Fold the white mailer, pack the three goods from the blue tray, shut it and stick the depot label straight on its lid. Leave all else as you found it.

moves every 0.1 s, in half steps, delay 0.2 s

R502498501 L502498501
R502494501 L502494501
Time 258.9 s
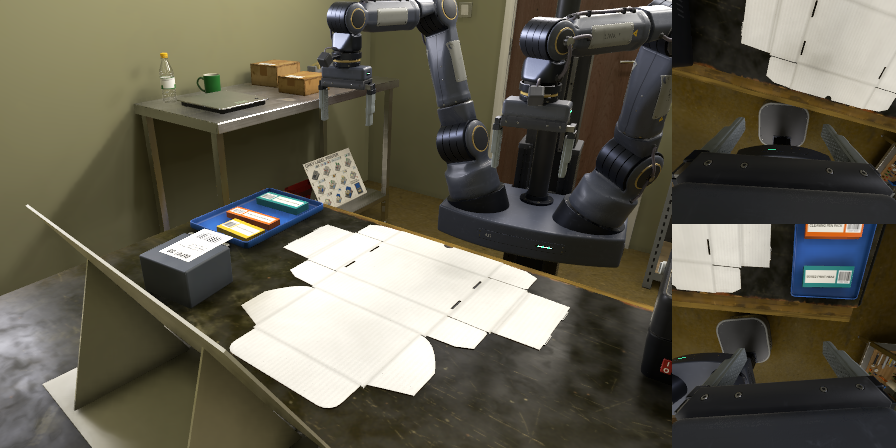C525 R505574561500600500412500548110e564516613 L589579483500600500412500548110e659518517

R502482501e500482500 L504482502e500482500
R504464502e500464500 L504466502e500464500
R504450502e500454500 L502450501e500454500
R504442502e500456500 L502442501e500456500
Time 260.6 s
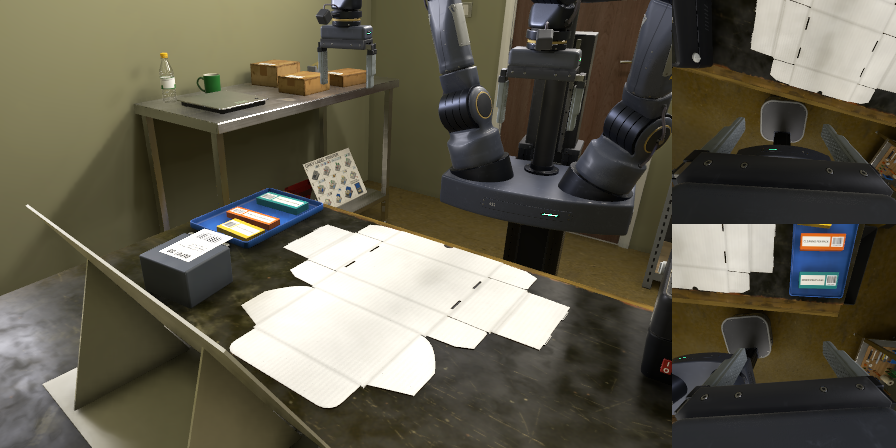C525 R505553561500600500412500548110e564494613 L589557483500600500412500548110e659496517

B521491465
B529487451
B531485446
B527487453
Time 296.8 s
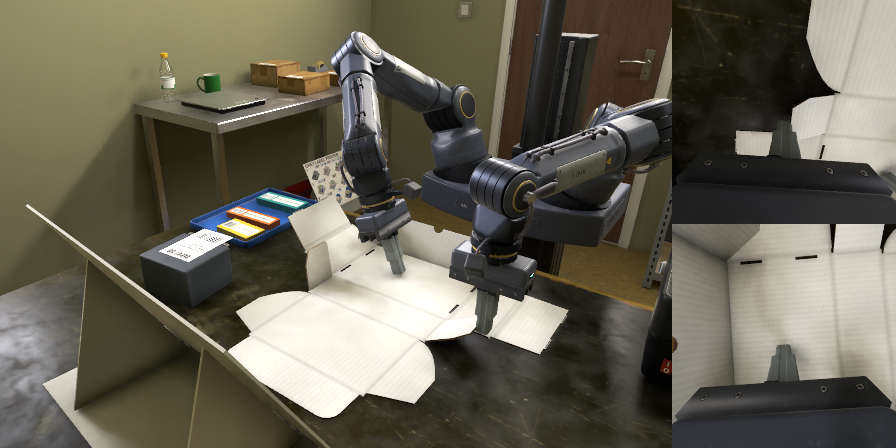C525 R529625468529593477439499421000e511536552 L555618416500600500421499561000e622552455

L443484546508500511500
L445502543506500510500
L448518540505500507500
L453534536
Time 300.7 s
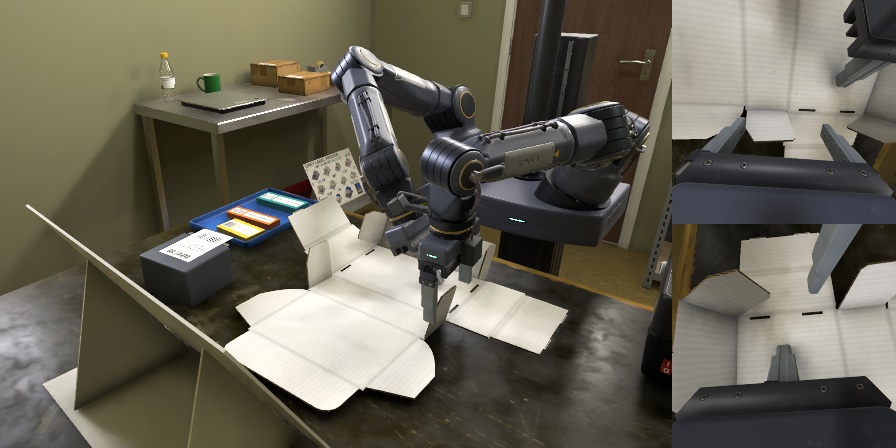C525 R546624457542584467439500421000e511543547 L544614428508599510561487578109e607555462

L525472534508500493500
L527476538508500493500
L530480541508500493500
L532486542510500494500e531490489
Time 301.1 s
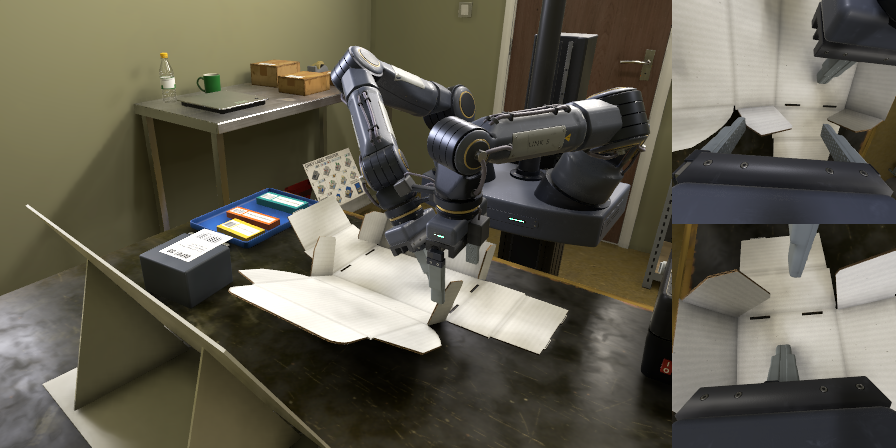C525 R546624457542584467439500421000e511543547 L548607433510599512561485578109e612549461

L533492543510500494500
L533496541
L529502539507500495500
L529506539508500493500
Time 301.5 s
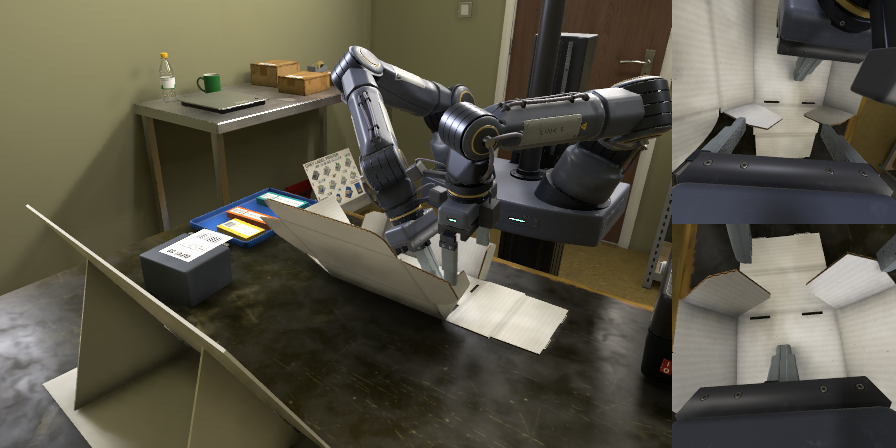C525 R546624457542584467439500421000e511543547 L553603439512598515560481577108e620545458

L527510535508500493500
L522510530
L517516523499500502500
L512522516487500511500
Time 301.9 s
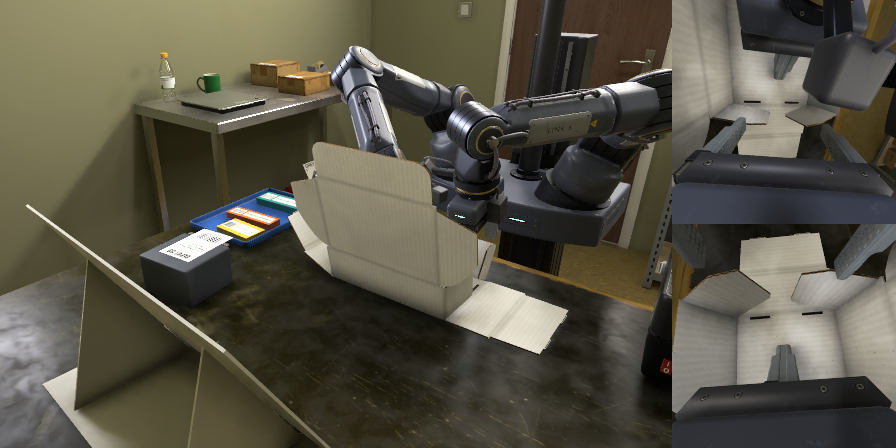C525 R546624457542584467439500421000e511543547 L559604446514597518560477577108e625542457

L506520506483500514496
L501514498489500508500e516500495
L495508493496500503488
L494508490499500502500
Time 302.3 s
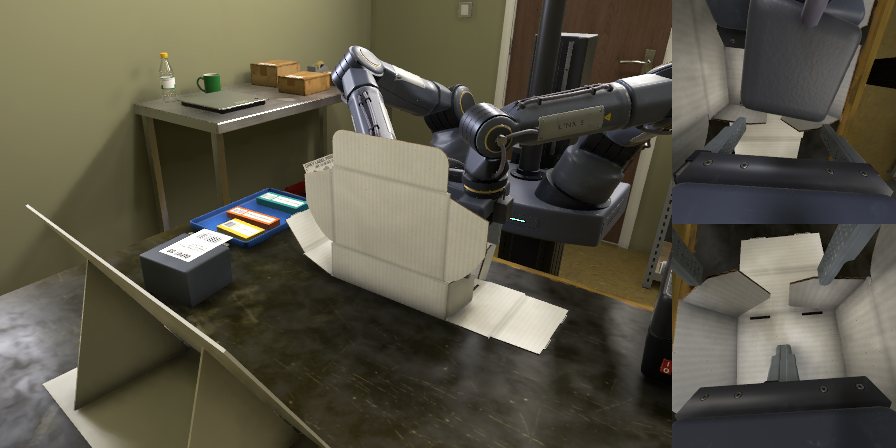C525 R546624457542584467439500421000e511543547 L561607449507599509561488578108e633538457

L492510489496500503482
L493510492494500503500
L495510493493500505494
L495512493492502507500
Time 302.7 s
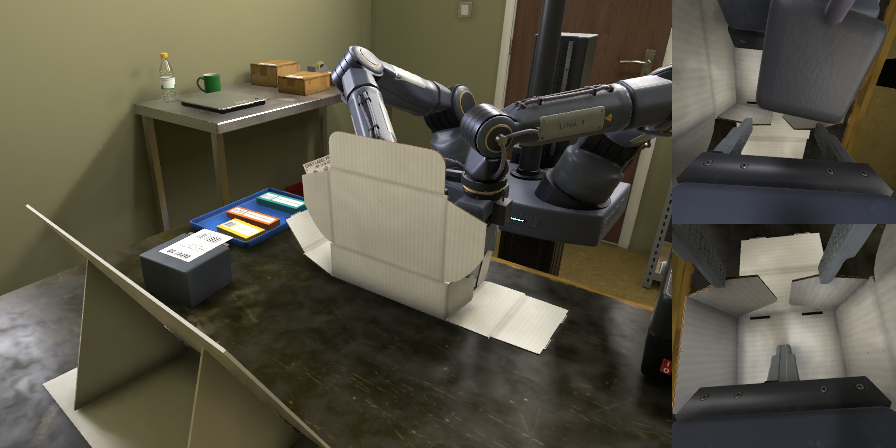C525 R546624457542584467439500421000e511543547 L559607447505600506561493579089e633539456

R497500505 L490510497492500507500
R491466509 L485512506
R482430515502504501500 L482512513
R475406521503508499500 L480512516
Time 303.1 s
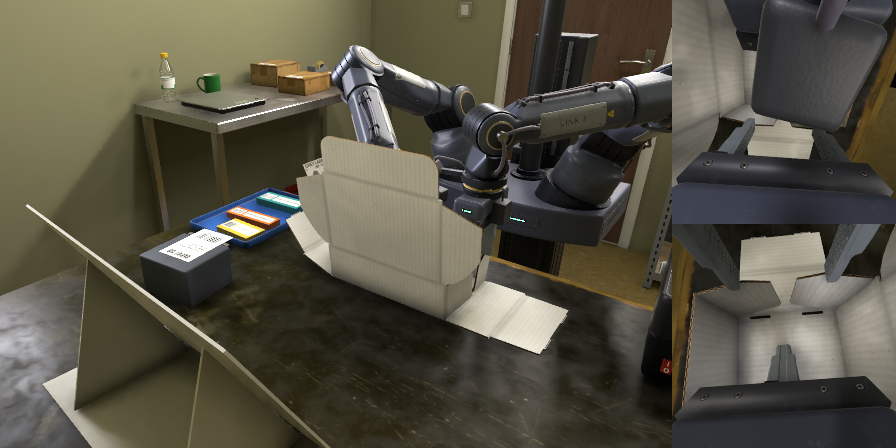C525 R546624457542585468439500421000e511543547 L558608446500600500561500579083e634537457

R460418535512526495500 L486512513
R441436550524552490500 L493512508
R425454562534574487500
R421466566537582486500
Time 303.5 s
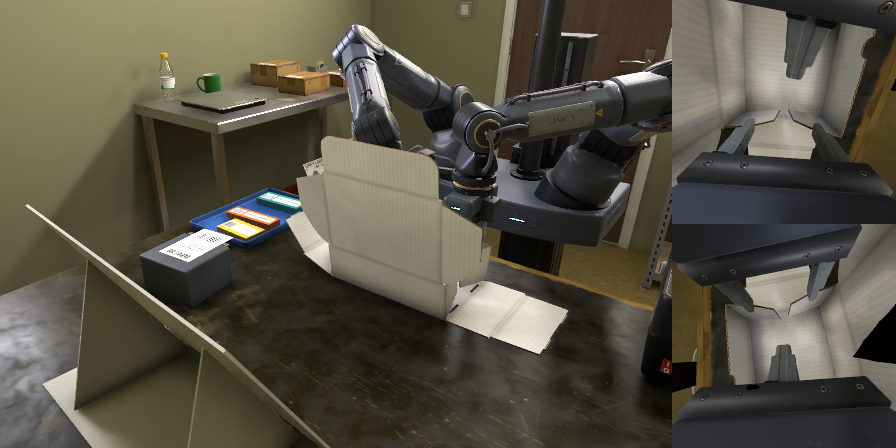C525 R539607463539586467429506430000e511533555 L554608449499600500561501579083e632537458

R419470565537584486500
R419472565538584484500
R418472567540584485500
R417472569540584485500
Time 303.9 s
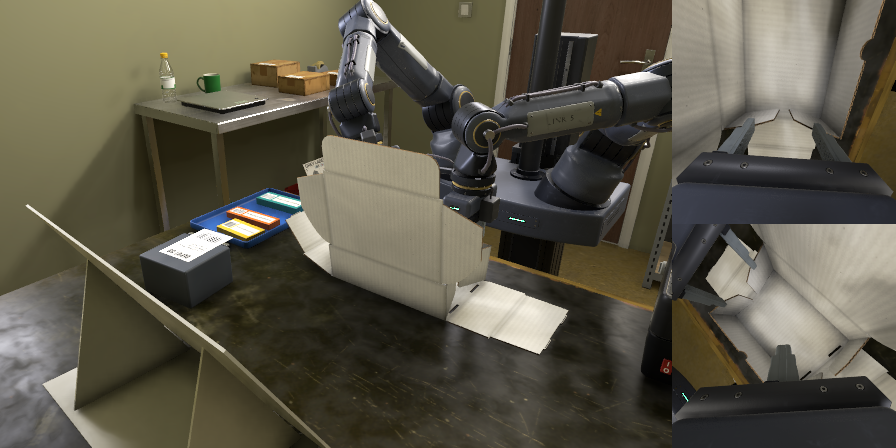C525 R522600477530591470405527486000e515520566 L554608449499600500561501579083e631537458

R414476569534574487500
R405484569526560487500
R397494572514540487500
R393504571504518489500
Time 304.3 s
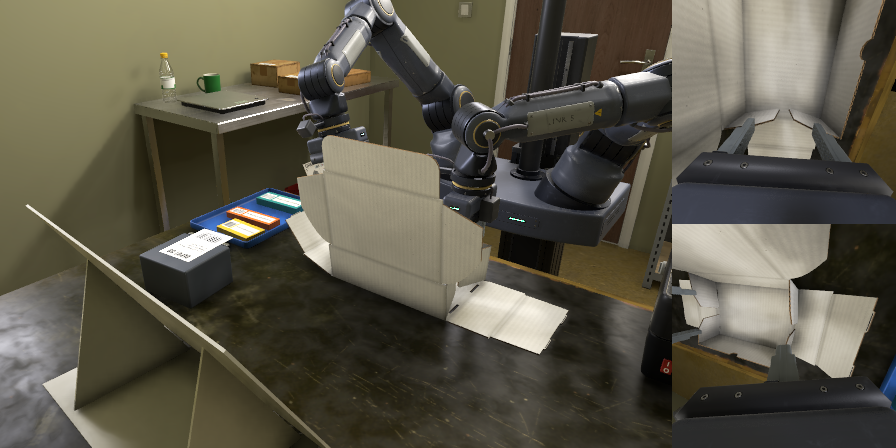C525 R507595489525594477415533541000e519514572 L554608449499600500561501579083e631537458

R401516565497504489500
R409532558494500490500 L503510499
R441550536491500491500e455550516
R485570508493500492500
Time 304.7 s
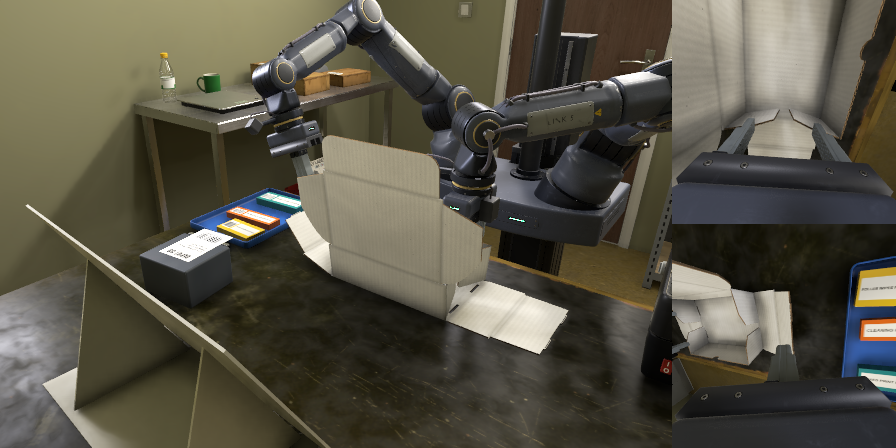C525 R485595504530593477427537557000e513518577 L554608449499600500561501579083e631537458

R523576483495500493500
R544574469495500493500
R539552474494500494500
R521526486
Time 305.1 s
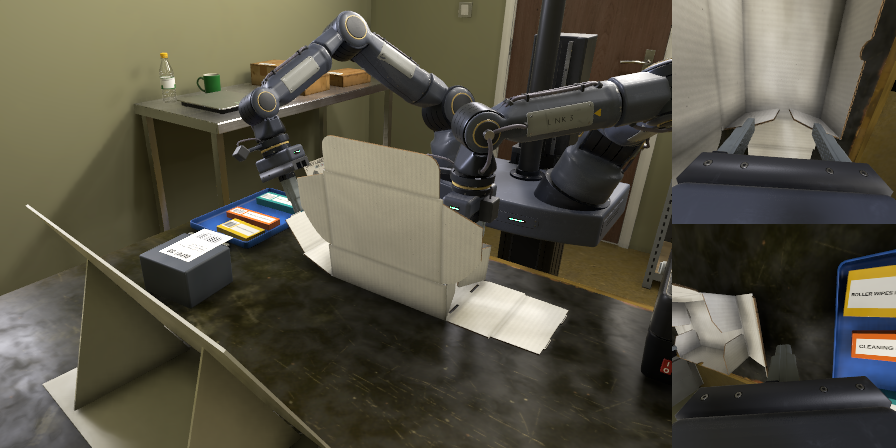C525 R481611506536589472430546555000e505527579 L554608449499600500561501579083e631538458

hold
hold
hold
R503498499e489512512
Re479524525
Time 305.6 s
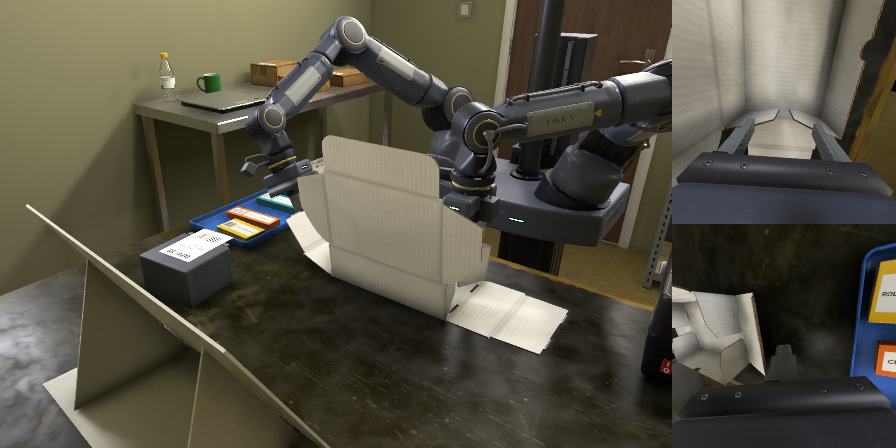C525 R484616503538588470431548554000e504529577 L554608449499600500562501579083e631538458

Re475532530
Re476534528
Re476536528
Re477540526
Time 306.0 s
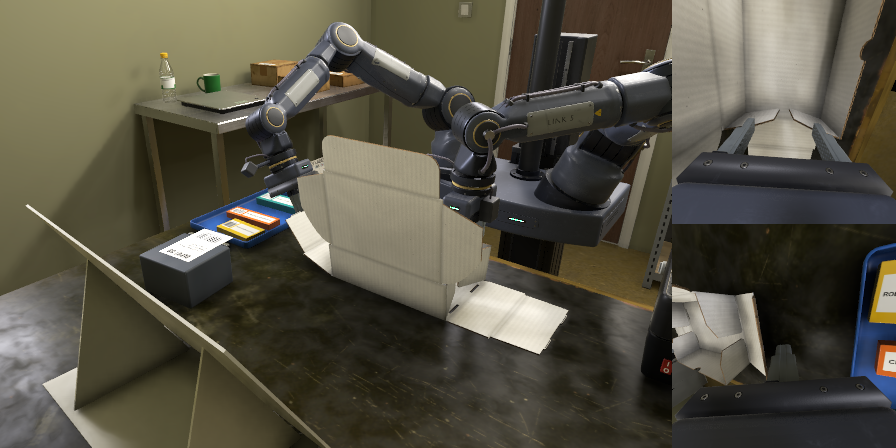C525 R484616503538588470431548554000e501533582 L554608449499600500562501579083e631538458

Re478542524
Re479546523
Re480548521
Re481550517
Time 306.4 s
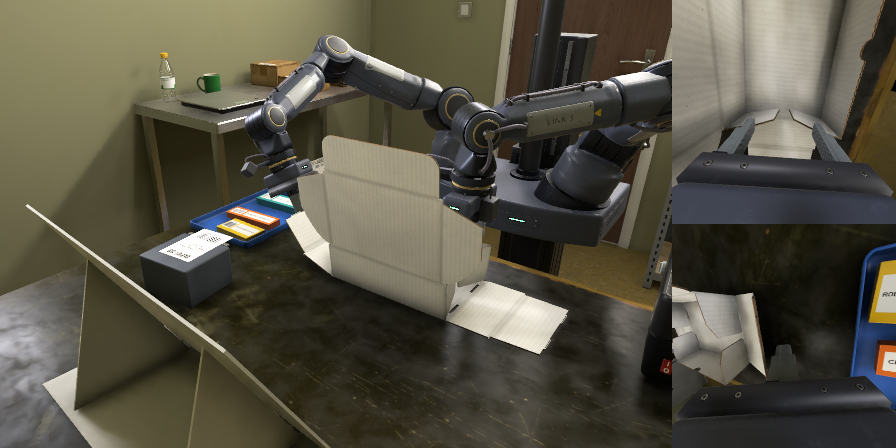C525 R484616503538588470431548554000e496541588 L554608449499600500562501579083e631538458

hold
hold
hold
hold
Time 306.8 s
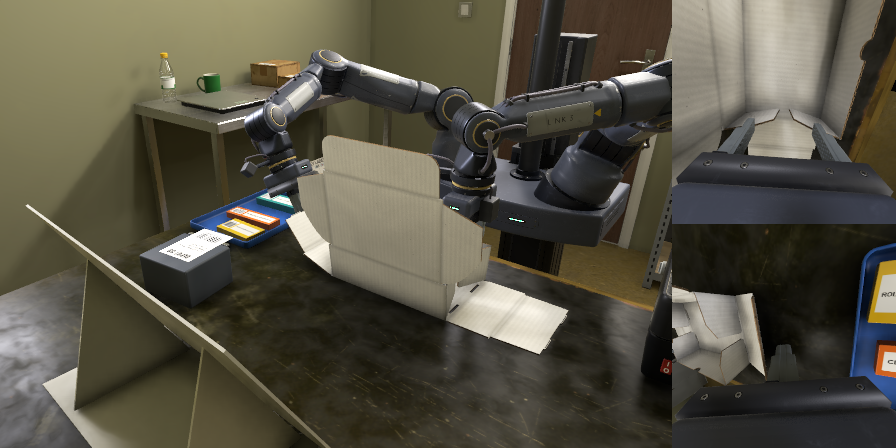C525 R484616503538588470431548554000e493549591 L554608449499600500562501579083e631538458

R519492490494500494510e496512500
R532484479491500488525e495518502
R535480478491500488500
R529476480493500492540
R528474481496500495540
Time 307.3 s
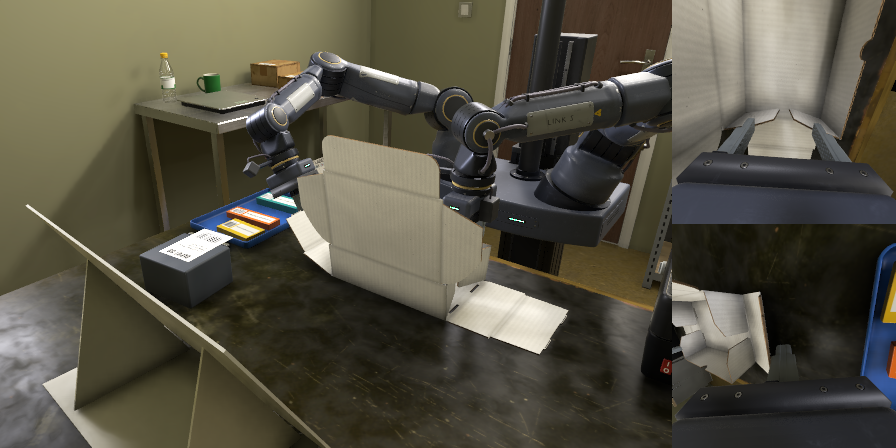C525 R487614501542585467433553552000e492551592 L554608449499600500562501579083e631538458

R528476481499500497540
R530480478502500501540
R533484477503500504540 L503510499501500498490
R533490477503500504533 L503512499
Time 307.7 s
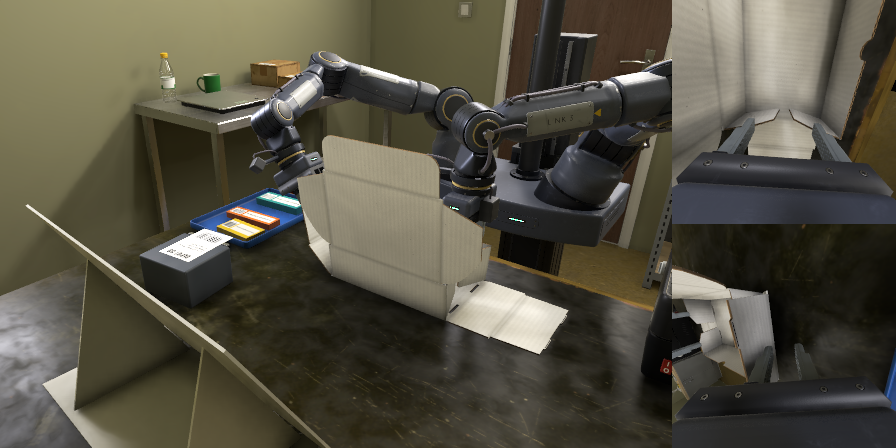C525 R493610497545582465436557551038e492550591 L554608449499600500562501579083e631538458

R533494477503500504522 L503514499501500498481
R533500477 L503514499
R533504477499500502488 L502510501
R528510481
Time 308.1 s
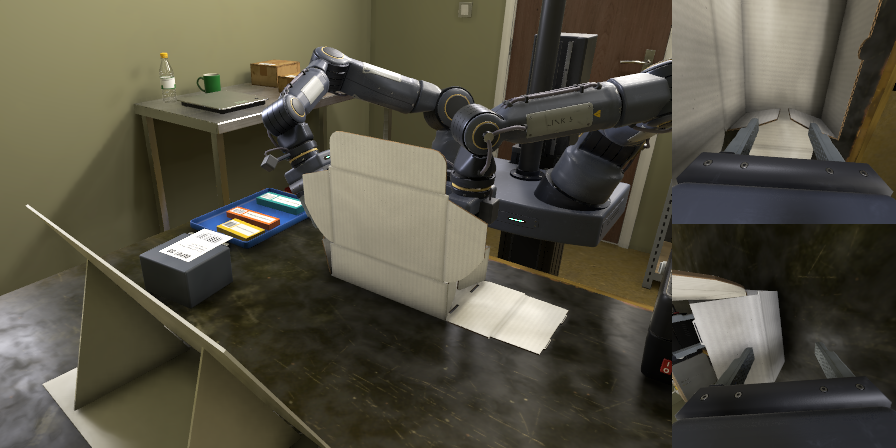C525 R498608493544583466435555552087e494547587 L554609449500600499562501579072e631538458

R524512486500498500500
R515510492
hold
hold
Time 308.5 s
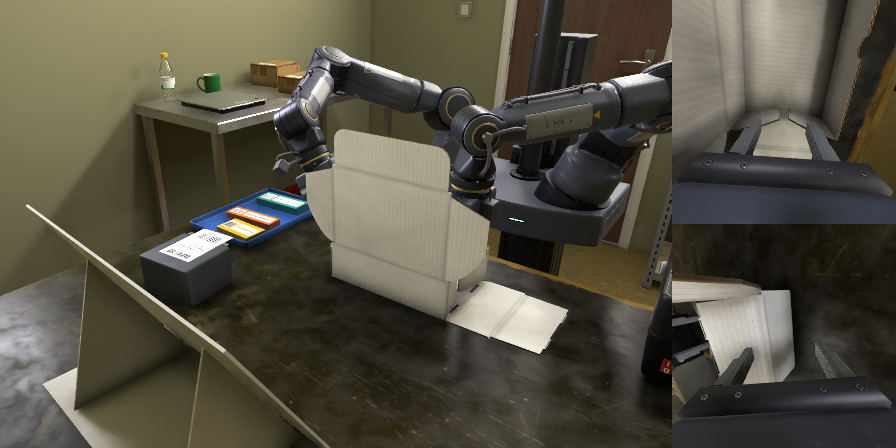C525 R504609488543584466434555552089e494546583 L554609449500600499562501579064e631538457

hold
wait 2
R512502495499500497484e497512494
R524500486497500496476e497514489
R528500481500500500500
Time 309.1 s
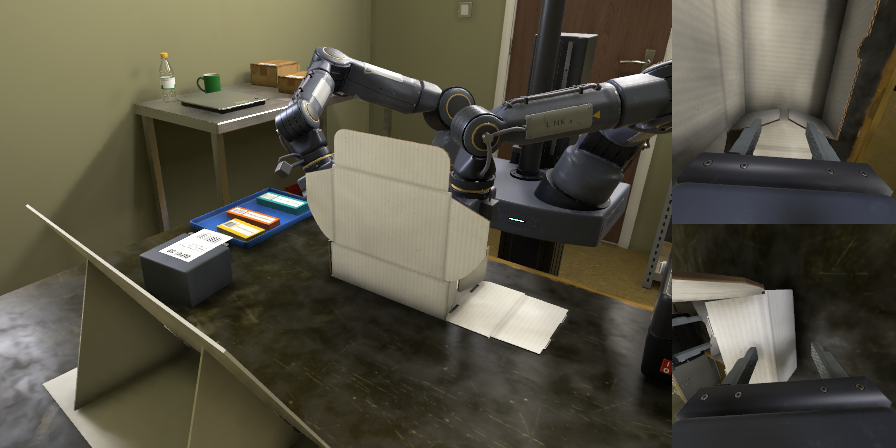C525 R505609487543583466434555551077e494547583 L554609449500600499562501579064e631538458

R529498480503498506473
R527502483512500516500
R522506485516500525493
R513512484515506544500
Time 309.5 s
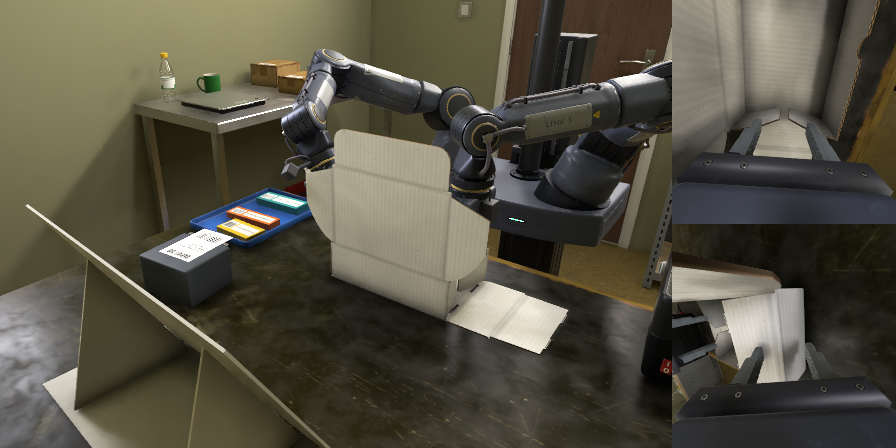C525 R509609484544583465435557551059e495547580 L554609449500600499561501579064e631538457

R503522486510510560500e548430453
R495526488506510569500e556430451
R491528488502508567497e558442447
R485528490493506558500
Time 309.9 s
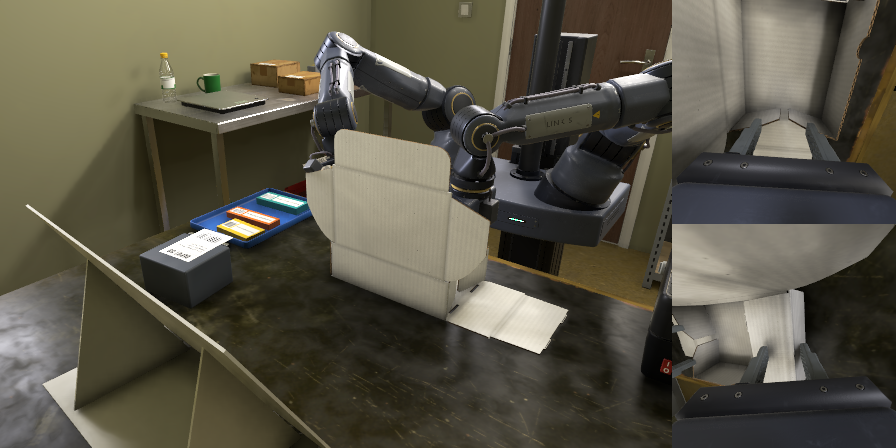C525 R512612480517595474424530558045e502536571 L554609449500600499561501579063e631538457

R481532492484502546495
R479530497476500532500
R479526500471500520495 L502506501
R481516506480500512500
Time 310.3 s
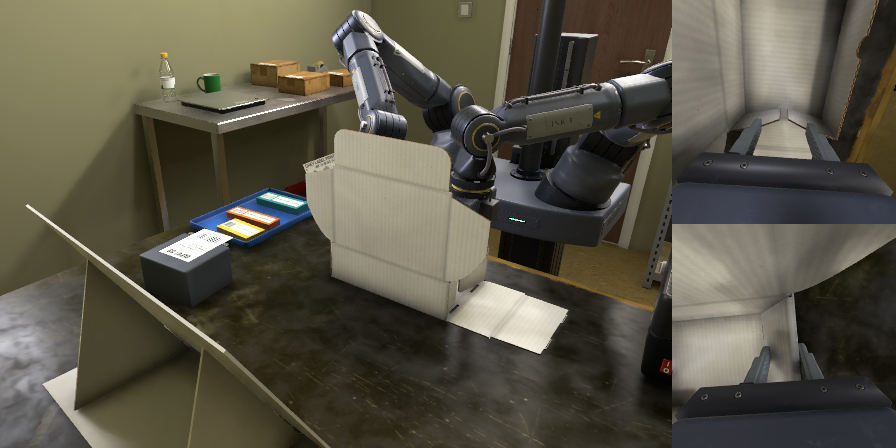C525 R510617478479594472421501562038e512525563 L554609449500600499561501579063e631538457

R485510510491500504467
hold
hold
R494510506
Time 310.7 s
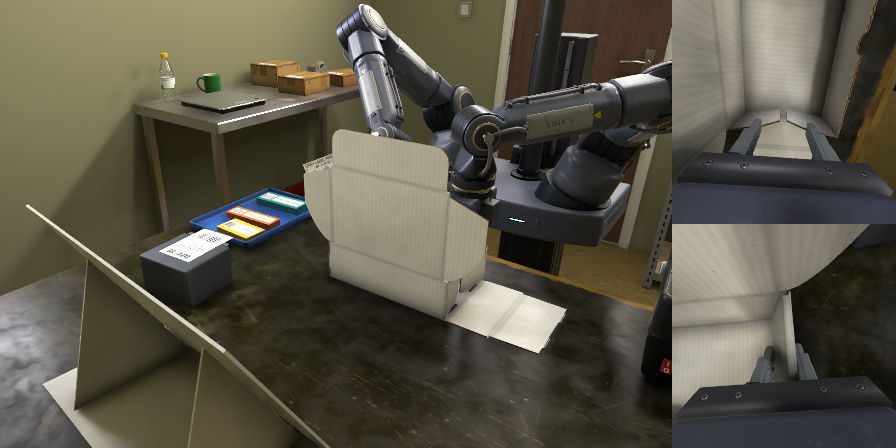C525 R507621478468584457421501561026e514523564 L554609448500600500562501579064e631538457

L502510501
R499514502
R499518502
R499524502
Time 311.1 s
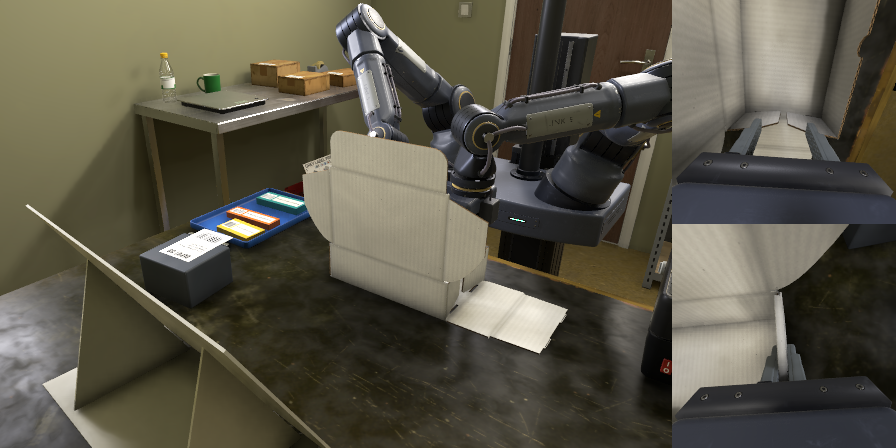C525 R505621479467584457421500561009e513523564 L554609449500600499562501579063e631538458

R499530502503500499508
R499532502
R499532502501502498510
R499530502501502498509
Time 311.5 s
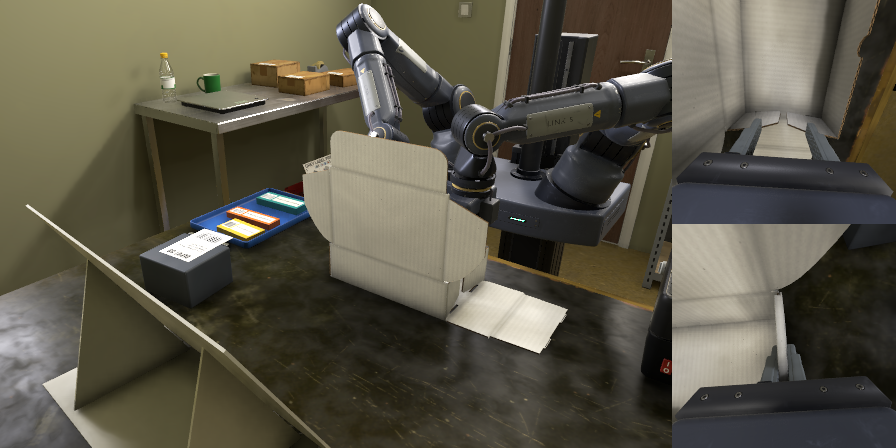C525 R505621479467584457421500561009e513523564 L554609449500600499562501579063e631538457

hold
hold
L502504501502500501497
L505474498502490501500
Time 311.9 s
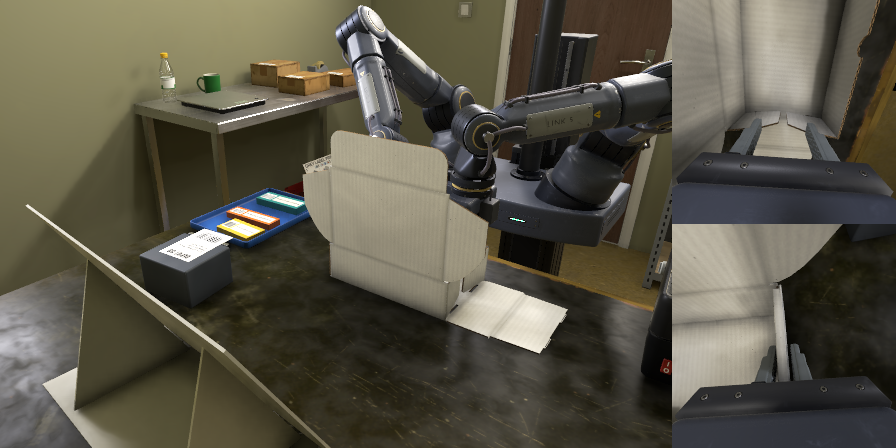C525 R506623479468585459421500561019e513524563 L554609449500600499562501579063e631538458

R496512495499500502489 L509442496501476498483
L518438492500448500500e516468513
R497510496496502503496 L526462489500420500485e522472510
L534482484500406500500e525474509
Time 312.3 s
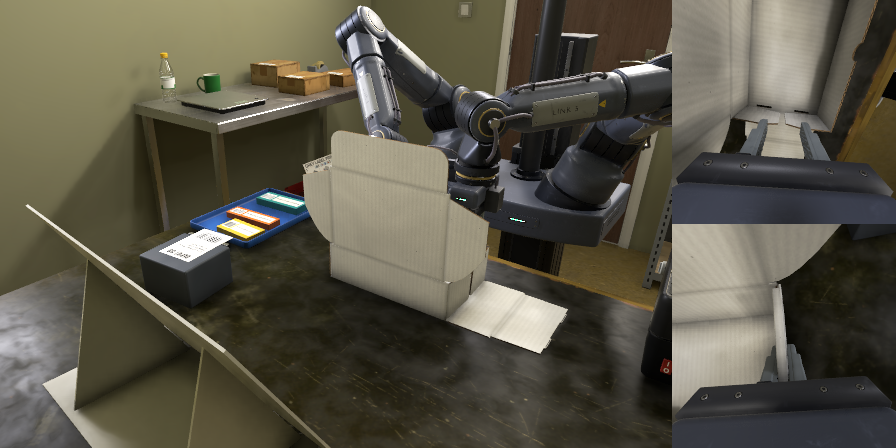C525 R506623479469586459421500561010e513524563 L555603448500600500555500583046e632535459

L534486484500404500485e523472512
L535490485500404500500e525474513
L538490480500400500489e525474513
L545494472500404500500e528476511
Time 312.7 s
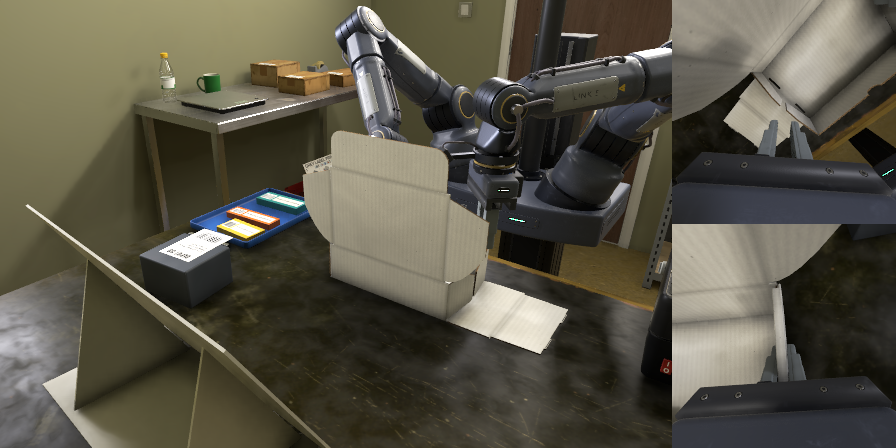C525 R506623479469586459421500561009e513524563 L562598445500600500487500599017e637529461

L557500463500410500495e535480510
L574516444500434500500e545492502
L588532427500460500500e549506493
L589548421e549520486
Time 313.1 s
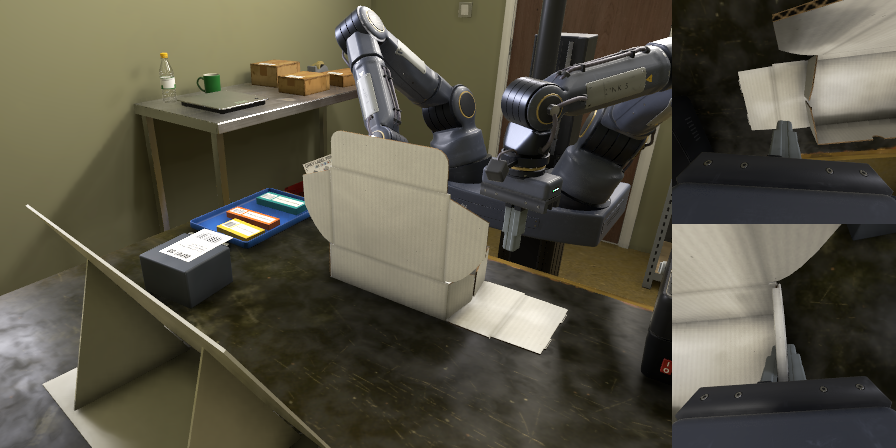C525 R506623479469586459421500561009e513524563 L570597439500600500434500575000e643524463

L579562429500496500500
L553588454
L529606477
L507572495
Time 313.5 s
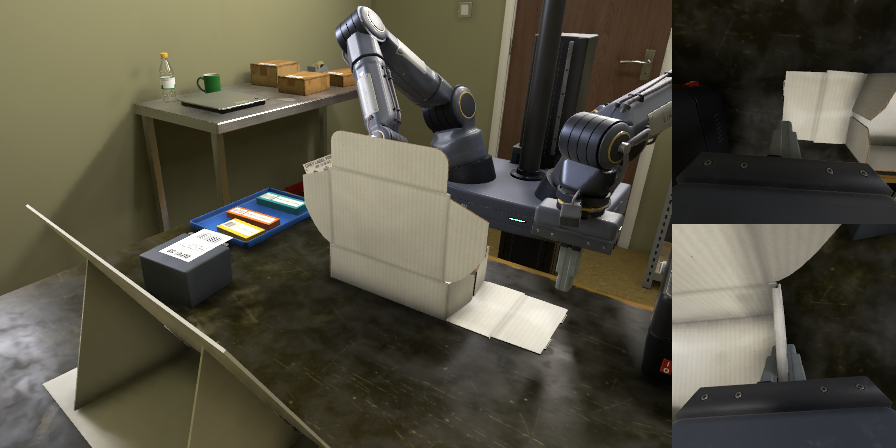C525 R506623479468586459421500561009e513524563 L589609422500600500421500561000e653527461

L503526499
hold
hold
hold
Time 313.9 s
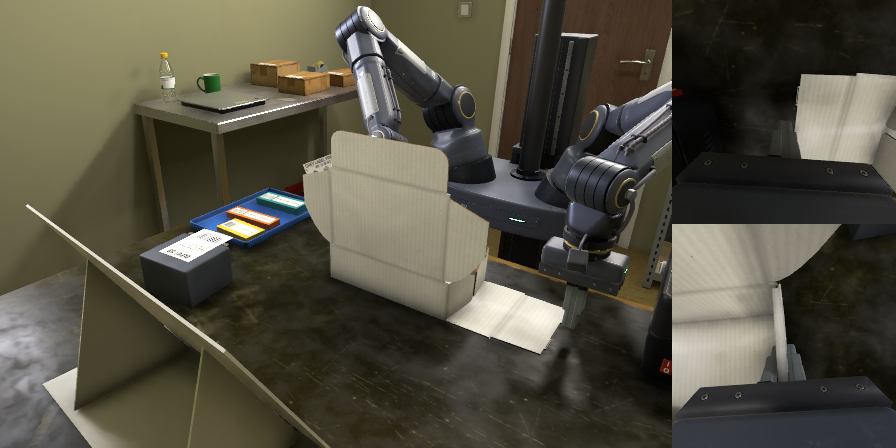C525 R506623479468586459421500561009e513524563 L591621420500600500421500562000e653533457

hold
L498498504
L496498503
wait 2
L502500501
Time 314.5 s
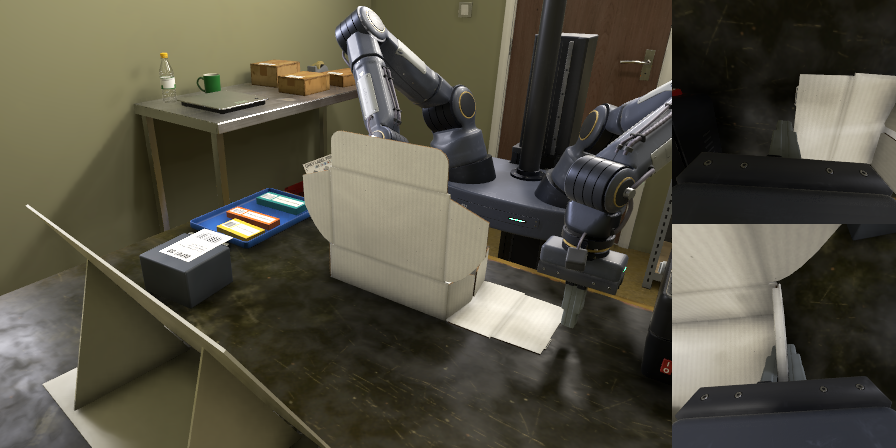C525 R506623479468586460421500561009e513524563 L590621420500600500421500562000e653533457

hold
L501508503
L497526505500498500500
L497532505500496500500
L497526505e499518490
L494514506
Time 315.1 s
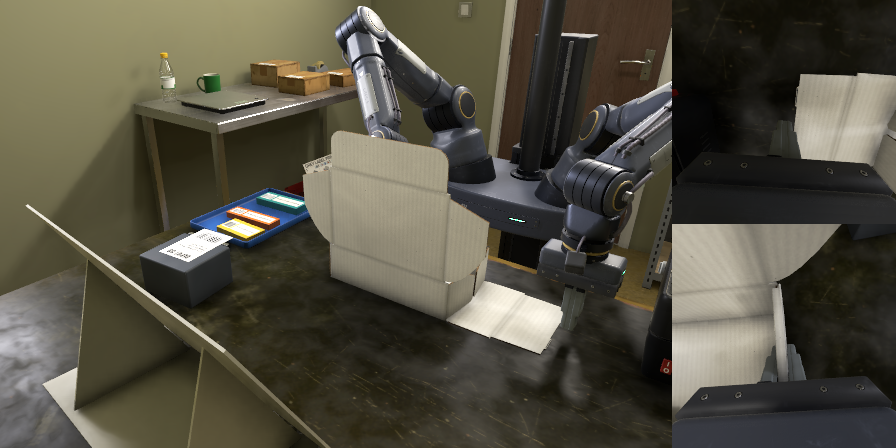C525 R506623479469586460421500561009e513524563 L590623421500600500421500561000e653534457

L488506509
L485500510
L488496509
L494488506
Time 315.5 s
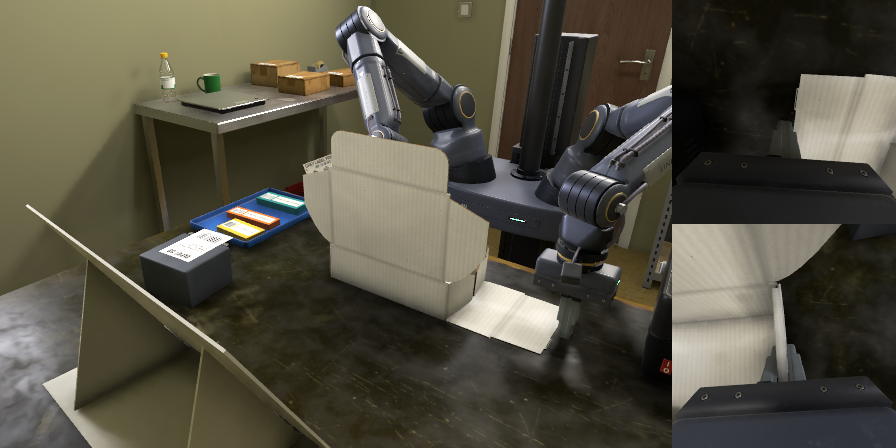C525 R506623479468586460421500561009e513524563 L590627421500600500420500560000e652536456

L493476508
L491468509
L488464509
L484460512
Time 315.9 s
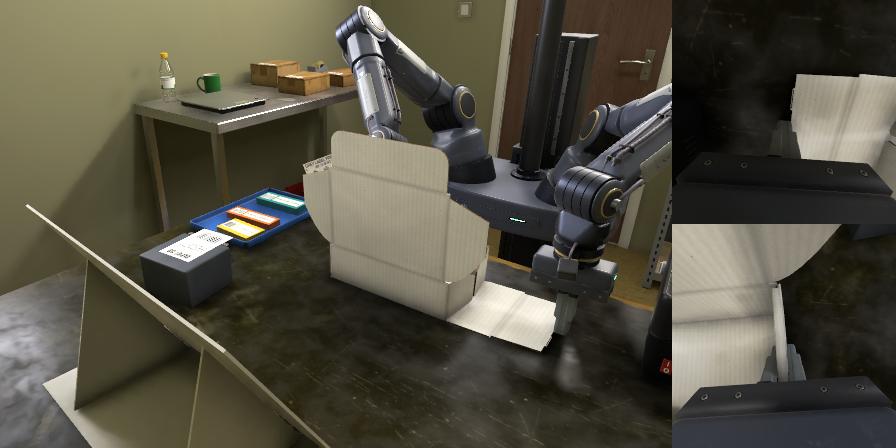C525 R506623479468586460421500561009e513524563 L589625422501600499420501560000e652535456

L482458515
R497510496496500503500 L478460520
L474462522
L486480513
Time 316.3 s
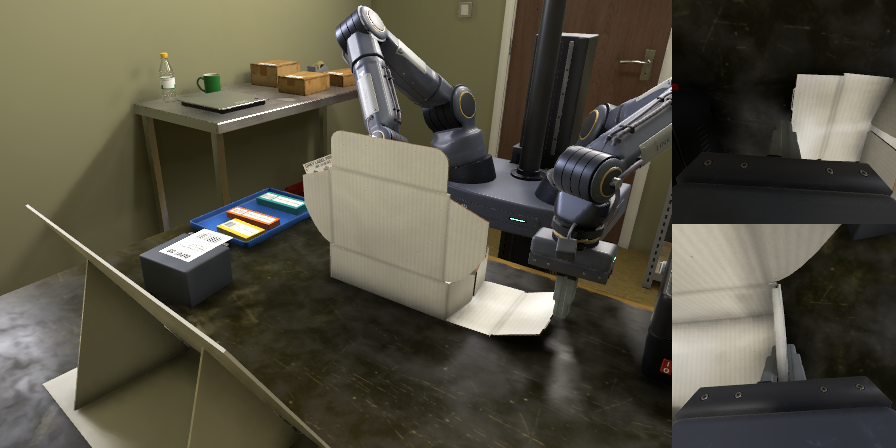C525 R506623479468586460421500561009e513524563 L587617423501600499420501560000e651531458

L510510494
L529538480
L529556480e517532482
L520558488501500503500
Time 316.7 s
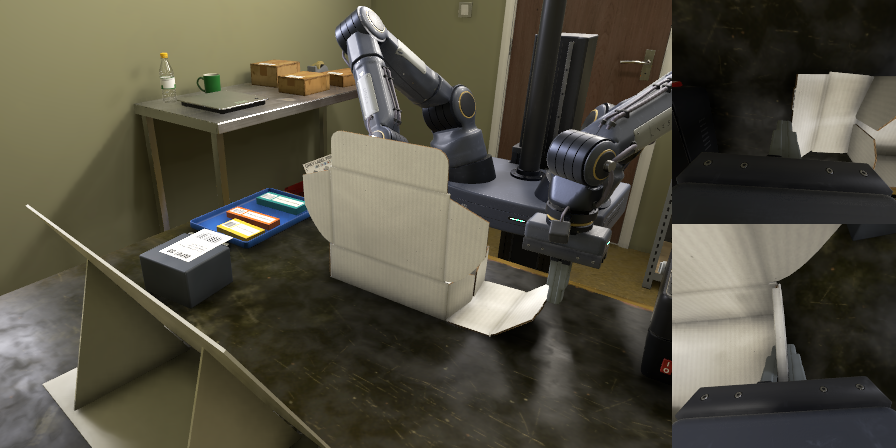C525 R506623479468586459421500561009e513524563 L586614424501600500420501560000e651529459

L503544499503500506500
R496510498 L492524507506500510500
L488510509510500515500
L490500510515500519500
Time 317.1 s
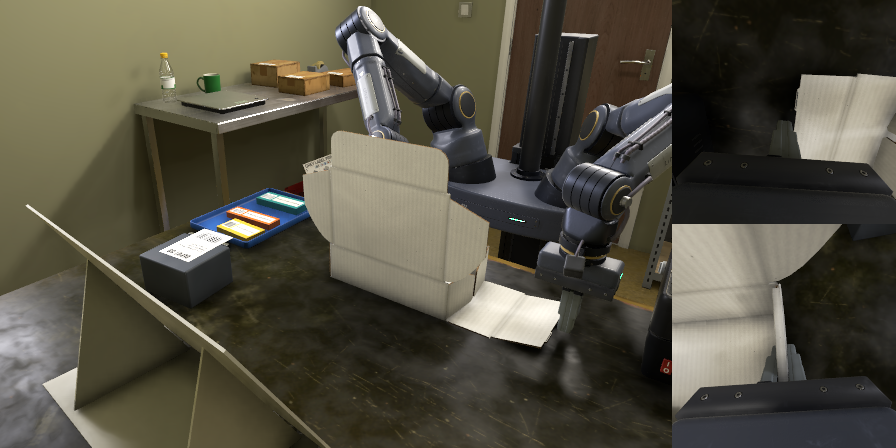C525 R506623479468586460421500561009e513524563 L590625421498600501420498560000e653535456

L490488510519500524500
L483478514520500527500
L476472519520500529500
L469468524520502529500
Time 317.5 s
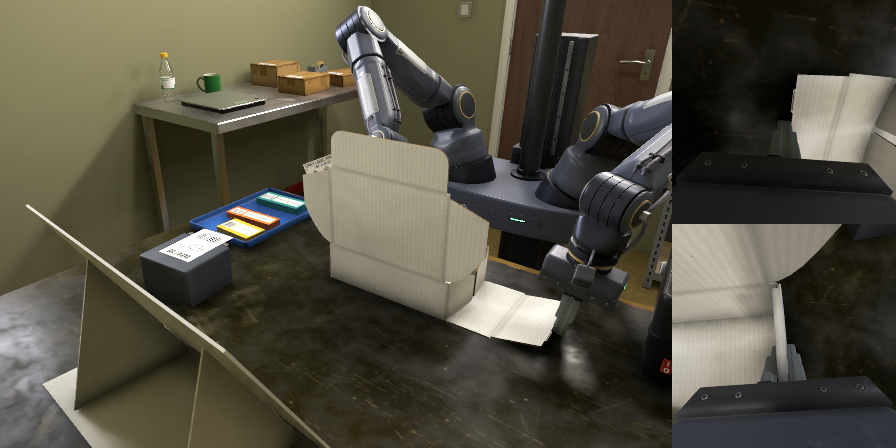C525 R506623479468586460421500561009e513524563 L588625422486598511421482559000e658539455

L460464531520502529500
L456464535520500527510
L460466531517500523507e515522494
L468466526515500519525e510520494
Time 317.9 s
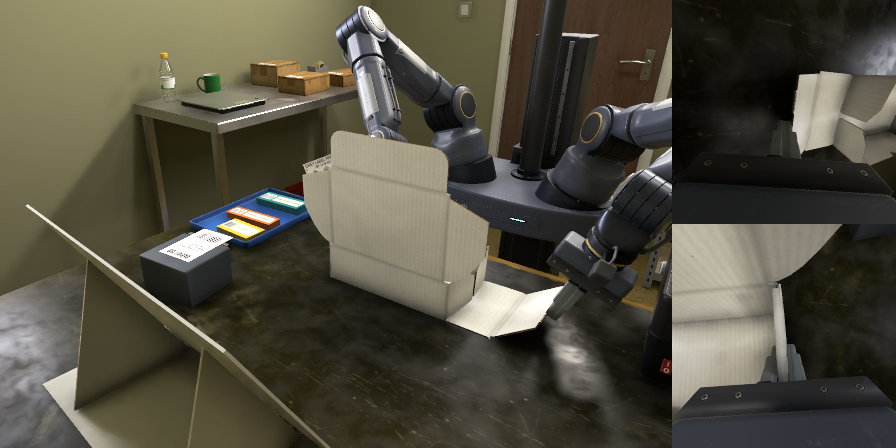C525 R506623479468586460421500561009e513524563 L585619424469592523426462556000e665542454

L471470523509500512500
L471474523507502508540
L470476527503502504540
L470480525500500500540
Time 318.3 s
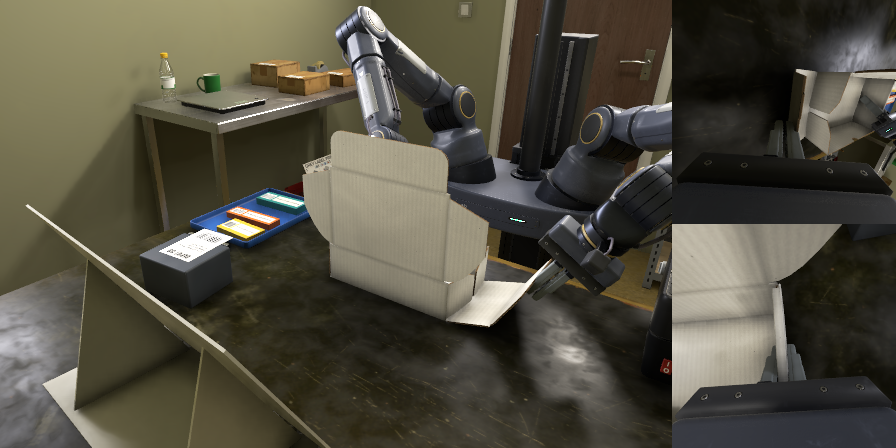C525 R506623479468586460421500561009e513524563 L577612430456583533434444550004e667545453

L470484527499500497540
L468490526497500496540
L469494524497500496528
L469500524497500496517
